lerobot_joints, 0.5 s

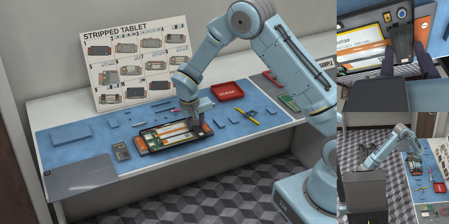R joints 64 45 1 104 -17 40 22, 276 -452 35, -8 3 -100, -100 0 8, 35. Torso joints 517. Base. Camera 740 480 877, -30 -74 -60, -92 39 -2
{"j1.pos": 63.7, "j2.pos": 45.1, "j3.pos": 0.6, "j4.pos": 104.4, "j5.pos": -16.6, "j6.pos": 39.6, "j7.pos": 22.1, "grip.pos": 49, "t1.pos": 517.5, "forward.pos": 0.0, "left.pos": 0.0, "turn_left.pos": 0.0}

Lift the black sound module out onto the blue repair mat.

{"j1.pos": 65.9, "j2.pos": 44.4, "j3.pos": 2.3, "j4.pos": 106.6, "j5.pos": -14.5, "j6.pos": 34.2, "j7.pos": 22.3, "grip.pos": 49, "t1.pos": 517.5, "forward.pos": -0.1, "left.pos": 0.0, "turn_left.pos": 0.0}
